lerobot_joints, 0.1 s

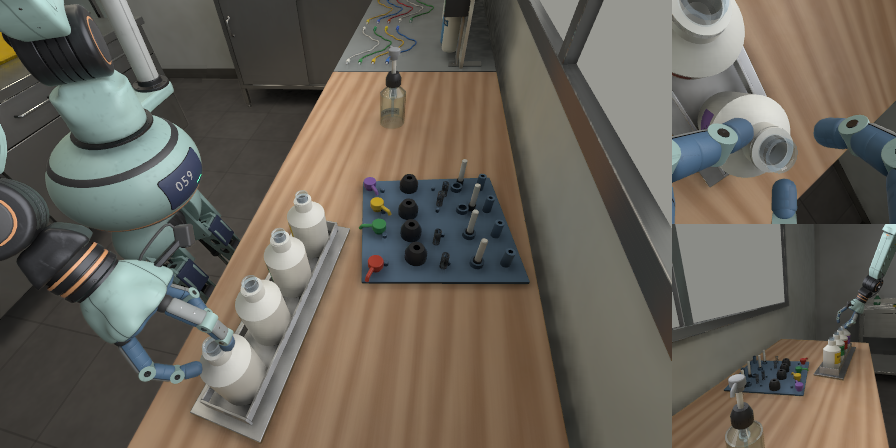R joints 54 37 110 74 30 -62, 406 -386 162, 54 -1 -84, 45 -85 29, 46, tips 0 -31 146, 27 15 146, -27 16 146. Torso joints 319. Base. Camera 642 -504 556, -23 64 -73, 97 23 -10
{"j1.pos": 53.9, "j2.pos": 36.7, "j3.pos": 110.3, "j4.pos": 74.2, "j5.pos": 29.6, "j6.pos": -61.6, "grip.pos": 32, "thumb_x.pos": 0.0, "thumb_y.pos": -31.1, "thumb_z.pos": 146.4, "index_x.pos": 26.7, "index_y.pos": 15.3, "index_z.pos": 146.4, "middle_x.pos": -27.1, "middle_y.pos": 15.9, "middle_z.pos": 146.1, "t1.pos": 318.5, "forward.pos": 0.0, "left.pos": 0.0, "turn_left.pos": 0.0}

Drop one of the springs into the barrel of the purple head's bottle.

{"j1.pos": 53.9, "j2.pos": 36.4, "j3.pos": 110.3, "j4.pos": 73.7, "j5.pos": 29.6, "j6.pos": -61.1, "grip.pos": 33, "thumb_x.pos": 0.0, "thumb_y.pos": -31.6, "thumb_z.pos": 146.5, "index_x.pos": 26.6, "index_y.pos": 15.3, "index_z.pos": 146.4, "middle_x.pos": -27.6, "middle_y.pos": 16.2, "middle_z.pos": 146.2, "t1.pos": 318.5, "forward.pos": 0.0, "left.pos": 0.0, "turn_left.pos": 0.0}
